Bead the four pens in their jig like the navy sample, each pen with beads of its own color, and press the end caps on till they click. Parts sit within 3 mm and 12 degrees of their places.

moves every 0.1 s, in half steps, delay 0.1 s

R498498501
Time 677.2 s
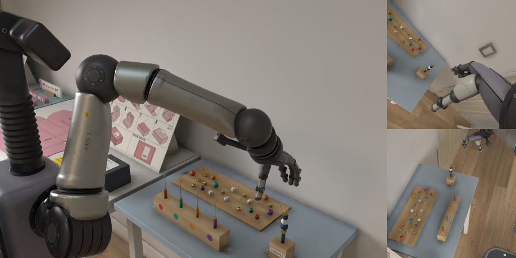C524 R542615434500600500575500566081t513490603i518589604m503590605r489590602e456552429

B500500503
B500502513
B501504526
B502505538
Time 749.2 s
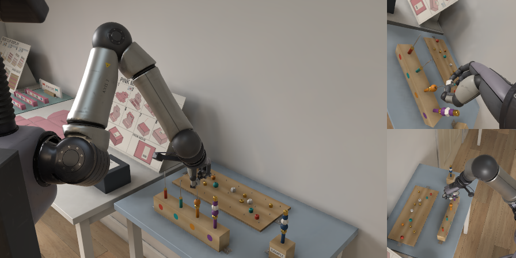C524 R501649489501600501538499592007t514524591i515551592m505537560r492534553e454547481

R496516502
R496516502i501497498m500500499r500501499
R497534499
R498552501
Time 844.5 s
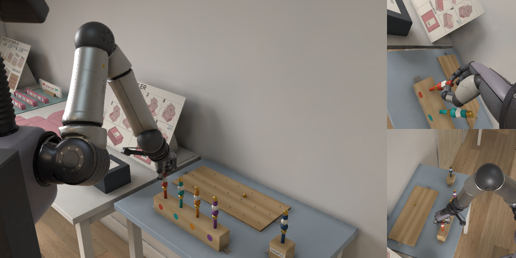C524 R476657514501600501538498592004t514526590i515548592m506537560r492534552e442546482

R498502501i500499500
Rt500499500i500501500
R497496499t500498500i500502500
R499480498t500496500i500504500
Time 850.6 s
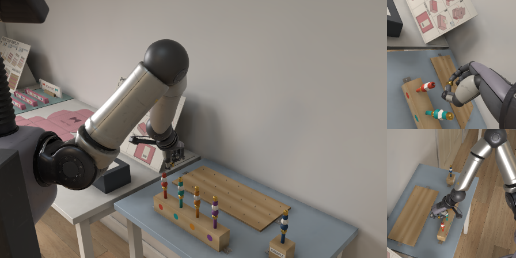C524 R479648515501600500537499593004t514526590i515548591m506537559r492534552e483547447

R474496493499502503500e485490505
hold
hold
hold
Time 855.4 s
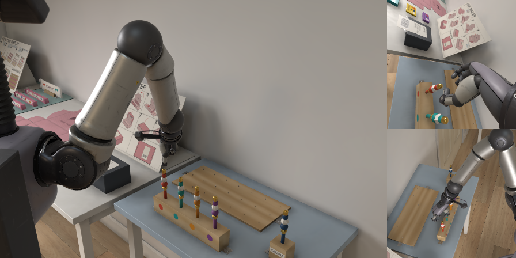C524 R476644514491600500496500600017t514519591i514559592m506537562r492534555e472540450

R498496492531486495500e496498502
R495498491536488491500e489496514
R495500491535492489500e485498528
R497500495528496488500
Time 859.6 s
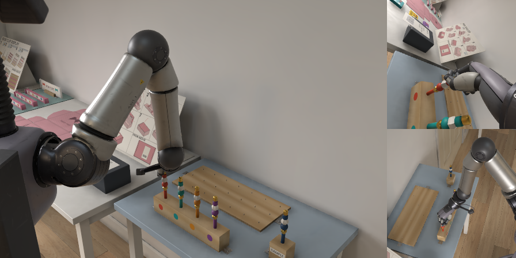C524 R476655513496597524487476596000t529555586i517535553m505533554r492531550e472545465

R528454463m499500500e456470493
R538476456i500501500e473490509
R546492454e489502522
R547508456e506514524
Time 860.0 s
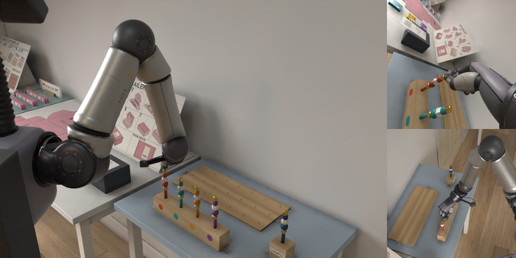C524 R481648507497597524487476596000t529554586i517535553m504533554r492531550e467542465

R540526459
R527538469
R515540481
R507534492
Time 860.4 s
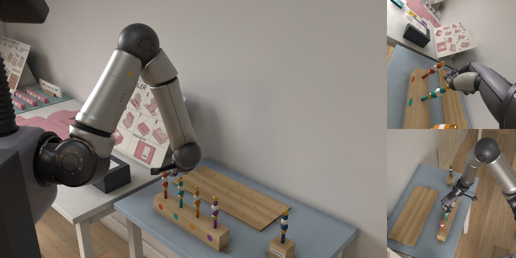C524 R488652501496597524487476596000t529555586i517536553m504533554r492531550e472546468

R501524497
R498520501
R498520501
R498520501
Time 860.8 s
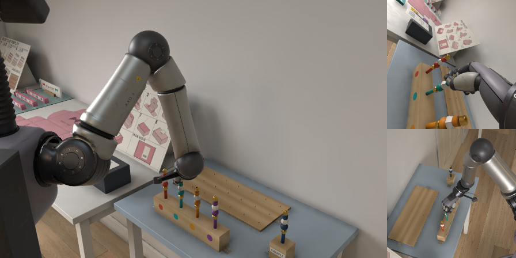C524 R488656501496597524487475596000t529555586i517536553m504533554r492531550e475549469

R498524501i500499500
R501526502m500501500
Ri500499501
R501514502
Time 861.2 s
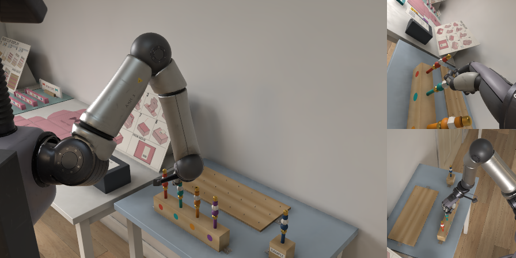C524 R488656501497597526487474596000t529555586i517536552m504534553r492531550e476550469

R500494500m501500501
R504470495
R510446488i500499501
R518436478
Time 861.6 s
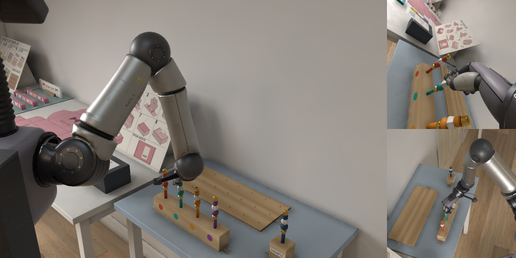C524 R489655501496597524487476596000t529554586i517535553m505534554r492531550e473547468

R528454463m499500500
R540478455
R548494453i500501500e517512507
R546508454e526524516
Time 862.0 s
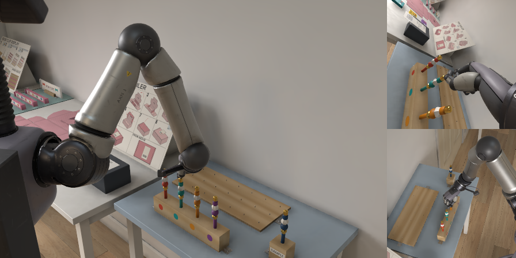C524 R494648495497597524487476596000t529554586i517535554m504534554r492531550e471545465

R538526460
R526538471
R515540481
R507534492
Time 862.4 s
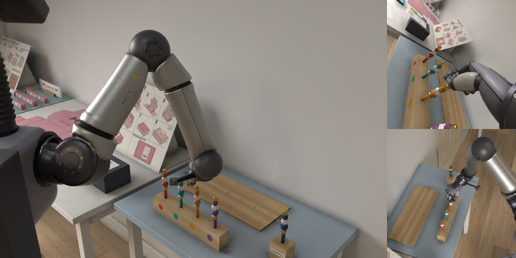C524 R500652489496597524487476596000t529554586i517536553m504534554r492531550e478550467

R499524498
R496520502
R498518501
R501520502
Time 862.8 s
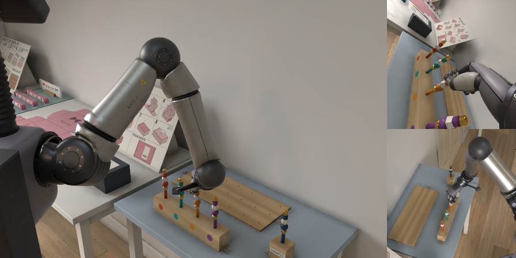C524 R501656489496597524487476596000t529554586i517536553m504534553r492531550e481552467

R501524502i500499500
R501526502i500499501
Rm501499501
R500514500
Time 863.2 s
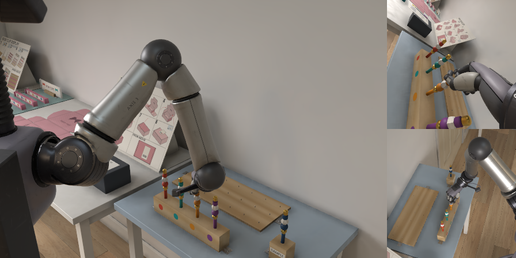C524 R501656489497597525487474596000t529554586i517536552m504534553r492531550e482553467

R500494500i500499502
R503470496
R508446489m500500501
R518438478
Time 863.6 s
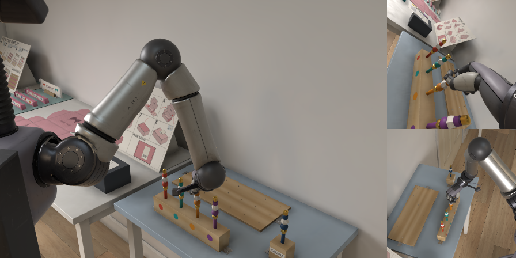C524 R501655488496597524487476596000t529554586i517535554m505533554r492531550e478551467

R527454464
R541476457
R548492453
R542498459
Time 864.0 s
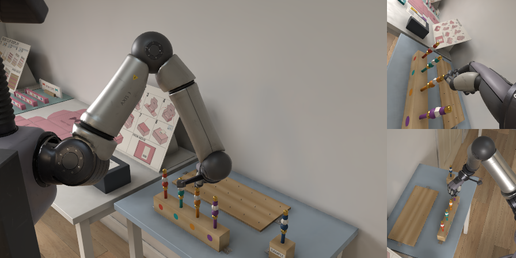C524 R506648483497597524487476596000t529554586i517535554m505533554r492531550e478549465

hold
hold
hold
hold
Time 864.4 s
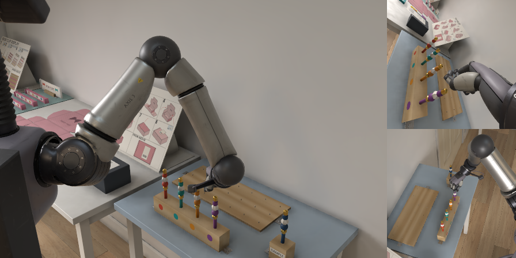C524 R511648478496597524487476596000t529554586i517535554m505533554r492531550e480550464

hold
hold
R509518491
R516534483
R518544482
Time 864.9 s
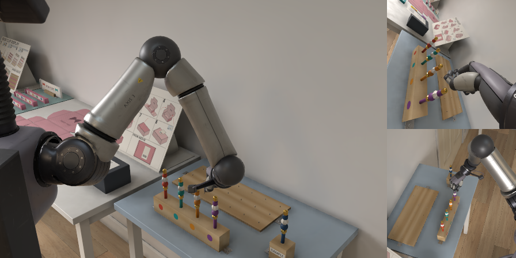C524 R511649478497597524487476596000t529554586i517535554m505533554r492531550e483552463

R510538488
R502528495
R497520499e515512490
R498518501e515510490
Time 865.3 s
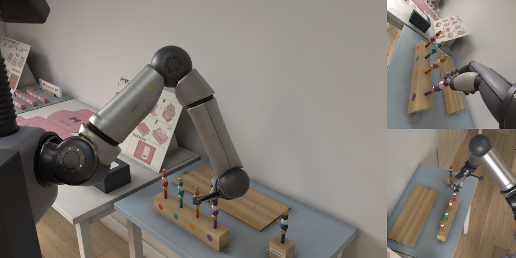C524 R513655476496597524487476596000t529554586i517535554m505533554r492531550e487556462

R499520503
R501522502i500501500
R501526502m499501500
R501526502
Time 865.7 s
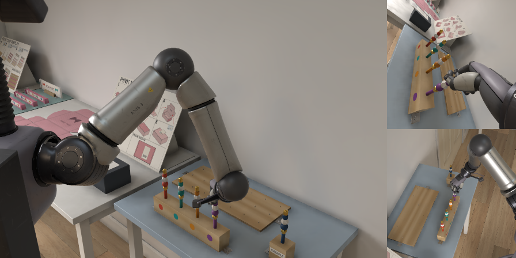C524 R513656476497597525487475596000t529554586i517536553m505534554r492531550e489557461

R503522501i500499501m499500500
R502504499
R501482497
R499456498
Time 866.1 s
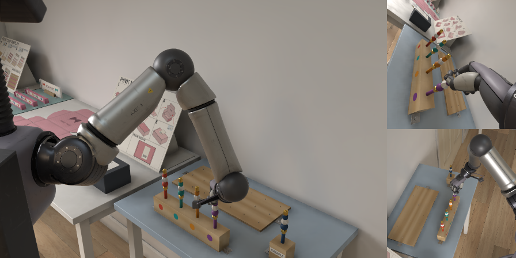C524 R513656476497597525487475596000t529554586i517536552m504534553r492531550e488557461

R494428496497502499500i500499501
R478410484488506499500
R464406469477512498500m501500500
R455420456468518498500
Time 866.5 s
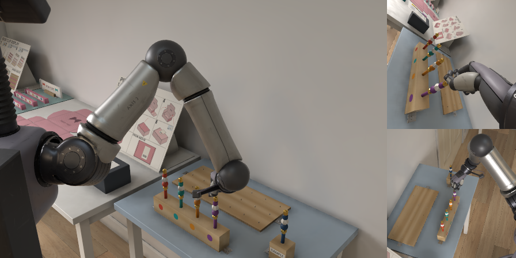C524 R512646474497598521489479597000t529554586i517535553m504534553r492531550e477548465

R449436448465520498500
R451456448470518499500e415472527
R459472454479512499500e440482515
R472484467488506499500
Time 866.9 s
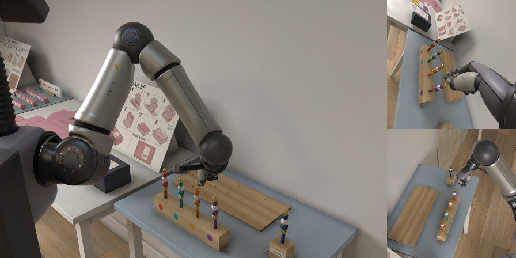C524 R505636466500600503499497600000t529554586i517535553m505534553r492531550e462543470

hold
hold
hold
hold
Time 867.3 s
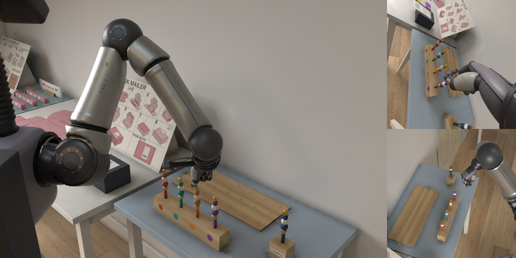C524 R502635463500600500500500600000t529554586i517535553m505534553r492531550e460542471

Rt500499501i500498503
Rt499489510i500496522m500500502
Rt497467519i500511544m500501504r500501502
R498500501t487447517i499543548m500502507r500501503
Rt485449507i499556530r500501504
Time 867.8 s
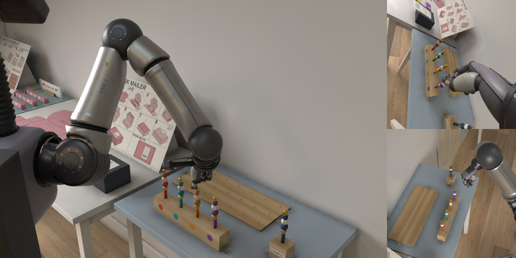C524 R502635463500600500500500600000t528534601i517535588m505534556r492532551e460542471

Rt487465498i497542506m500501504r500501504
Ri496520496m500501503r500501503
Rr500501502
hold
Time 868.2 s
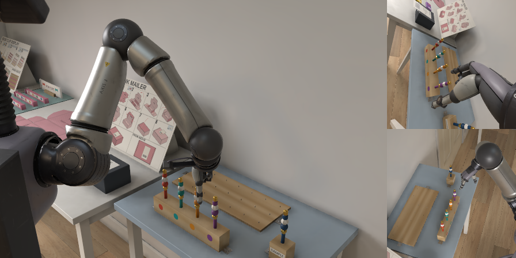C524 R502635463500600500500500600057t513491604i514584605m505536562r492533555e460542471

hold
hold
hold
hold
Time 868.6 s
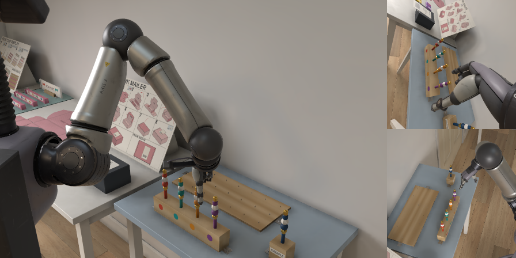C524 R502635463500600500500500600058t513490603i513585605m505536563r492534556e460542471

hold
hold
hold
hold
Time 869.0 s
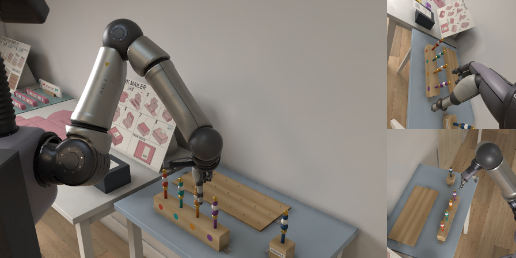C524 R502635463500600500500500600058t513490603i513585605m505536563r492534556e460542471

hold
hold
hold
hold
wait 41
done
